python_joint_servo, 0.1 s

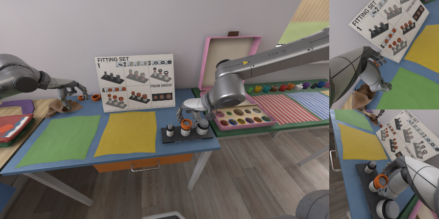R joints 114 75 -117 128 -106 31 -134, 482 -161 842, 0 0 -100, 77 63 0, 40, tips 14 22 134, 27 78 136, 7 78 135, -11 44 63. L joints 59 81 -51 113 83 -57 19, 652 341 883, 0 0 -100, -87 50 0, 67, tips 12 -10 134, 26 -93 136, 7 -93 135, -11 -44 71. Torso joints 544. Base. Head -8 42. Camera 138 -11 1249, 73 -10 -67, -14 -99 0
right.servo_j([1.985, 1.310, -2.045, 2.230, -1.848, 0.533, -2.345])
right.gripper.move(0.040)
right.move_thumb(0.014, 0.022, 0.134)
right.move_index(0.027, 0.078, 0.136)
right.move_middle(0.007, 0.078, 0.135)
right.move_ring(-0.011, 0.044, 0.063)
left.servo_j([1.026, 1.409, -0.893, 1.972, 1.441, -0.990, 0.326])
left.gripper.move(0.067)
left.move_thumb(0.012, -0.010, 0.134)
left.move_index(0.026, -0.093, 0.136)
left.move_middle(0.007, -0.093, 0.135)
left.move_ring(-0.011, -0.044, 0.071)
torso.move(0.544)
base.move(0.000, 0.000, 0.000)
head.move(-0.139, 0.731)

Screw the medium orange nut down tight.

right.servo_j([1.916, 1.270, -1.888, 2.312, -2.049, 0.812, -1.867])
right.gripper.move(0.025)
right.move_thumb(0.019, 0.068, 0.116)
right.move_index(0.023, 0.053, 0.128)
right.move_middle(0.006, 0.057, 0.127)
right.move_ring(-0.011, 0.045, 0.061)
left.servo_j([1.023, 1.409, -0.894, 1.972, 1.439, -0.987, 0.326])
left.move_thumb(0.011, -0.009, 0.134)
left.move_ring(-0.011, -0.044, 0.070)
torso.move(0.545)
head.move(-0.136, 0.730)
